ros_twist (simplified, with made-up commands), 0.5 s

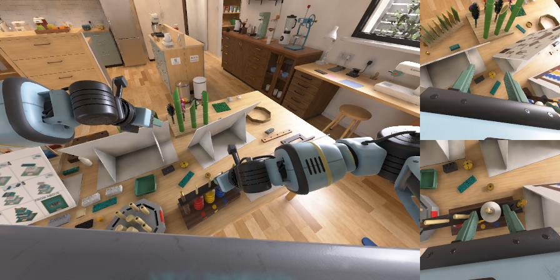R 396 -31 185, 45 30 -84, 56 -83 0, 52. L 494 234 362, 67 -8 -74, -12 -99 -1, 60. Base. Head 3 45. Camera 115 4 670, 70 4 -71, 5 -100 0

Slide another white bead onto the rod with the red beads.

right_twist: {linear: {x: -0.034, y: -0.042, z: 0.201}, angular: {x: 0.03, y: -0.06, z: -0.21}}
right_gripper: {position: 0.060}
left_twist: {linear: {x: 0.000, y: 0.000, z: 0.000}, angular: {x: 0.00, y: 0.00, z: 0.00}}
left_gripper: {position: 0.060}
cmd_vel: {linear: {x: 0.000, y: 0.000}, angular: {z: 0.000}}
head: {pan: 0.00, tilt: 0.00}
